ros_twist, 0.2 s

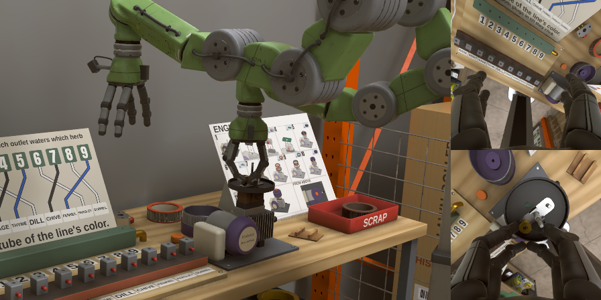R 444 -197 193, 0 0 -100, -86 -51 0, 19, tips 18 -17 146, 18 17 146, -18 8 143, -18 -7 143. L 628 51 332, 0 0 -100, 14 -99 0, 126, tips 18 74 147, 18 -74 147, -18 -74 147, -18 74 147. Base. Camera -265 1408 635, 42 -88 -21, -90 -44 5

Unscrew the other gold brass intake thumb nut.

right_twist: {linear: {x: 0.028, y: 0.007, z: -0.003}, angular: {x: 0.00, y: 0.00, z: -1.72}}
right_gripper: {position: 0.021}
right_thumb: {thumb_x: 0.000, thumb_y: 0.000, thumb_z: 0.000}
right_index: {index_x: 0.000, index_y: 0.000, index_z: 0.000}
right_middle: {middle_x: 0.000, middle_y: 0.000, middle_z: 0.000}
right_ring: {ring_x: 0.000, ring_y: 0.000, ring_z: 0.000}
left_twist: {linear: {x: 0.000, y: 0.000, z: 0.000}, angular: {x: 0.00, y: 0.00, z: 0.00}}
left_gripper: {position: 0.126}
left_thumb: {thumb_x: 0.000, thumb_y: 0.000, thumb_z: 0.000}
left_index: {index_x: 0.000, index_y: 0.000, index_z: 0.000}
left_middle: {middle_x: 0.000, middle_y: 0.000, middle_z: 0.000}
left_ring: {ring_x: 0.000, ring_y: 0.000, ring_z: 0.000}
cmd_vel: {linear: {x: 0.000, y: 0.000}, angular: {z: 0.00}}
